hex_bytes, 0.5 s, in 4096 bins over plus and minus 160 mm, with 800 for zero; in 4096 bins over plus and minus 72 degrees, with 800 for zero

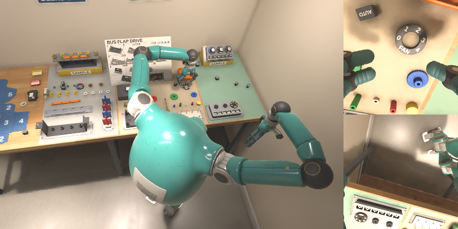R 513 972 534, 0 100 0, -84 0 -55, 126, tips 0 -75 146, 12 74 147, -12 74 147. L 190 1146 1026, -1 100 0, 93 1 37, 58, tips 0 38 136, 12 -37 137, -12 -37 137. Base. Camera 1217, 7 83 55, 100 -8 0

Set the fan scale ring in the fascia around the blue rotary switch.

8008008008008008000008008008008008008008008008008A78988FE7FA7FC7728B2800800800800800800800800800800800800
